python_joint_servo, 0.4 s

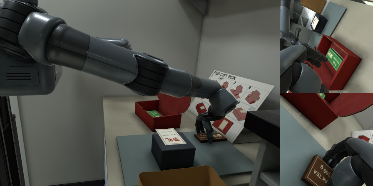R joints 67 31 -68 46 112 -51 -76, 717 -112 892, 20 -1 -98, 11 99 1, 58, tips 17 9 124, 27 84 125, 6 83 125, -16 82 121. L joints 16 87 -17 108 119 -59 -88, 535 335 1036, 41 -3 -91, 8 100 0, 96, tips 17 13 122, 29 -106 123, 6 -107 125, -18 -107 121. Torso joints 730. Base. Camera 209 -699 1275, 30 91 -27, 95 -30 5
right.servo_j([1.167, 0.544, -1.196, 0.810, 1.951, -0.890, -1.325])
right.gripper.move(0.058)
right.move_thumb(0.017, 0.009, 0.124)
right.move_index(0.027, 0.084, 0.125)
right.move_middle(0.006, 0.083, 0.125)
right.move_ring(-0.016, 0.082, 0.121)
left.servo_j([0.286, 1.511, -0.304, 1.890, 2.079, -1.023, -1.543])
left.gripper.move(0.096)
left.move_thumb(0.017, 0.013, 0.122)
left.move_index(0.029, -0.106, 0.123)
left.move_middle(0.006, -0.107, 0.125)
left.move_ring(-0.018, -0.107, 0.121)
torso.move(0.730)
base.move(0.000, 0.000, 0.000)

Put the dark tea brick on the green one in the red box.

right.servo_j([1.163, 0.515, -1.187, 0.765, 1.947, -0.891, -1.350])
right.gripper.move(0.041)
right.move_thumb(0.017, 0.019, 0.123)
right.move_index(0.026, 0.077, 0.125)
right.move_middle(0.006, 0.079, 0.124)
right.move_ring(-0.016, 0.077, 0.121)
left.servo_j([0.294, 1.505, -0.309, 1.886, 2.074, -1.026, -1.541])
left.move_thumb(0.017, 0.012, 0.122)
left.move_index(0.029, -0.105, 0.124)
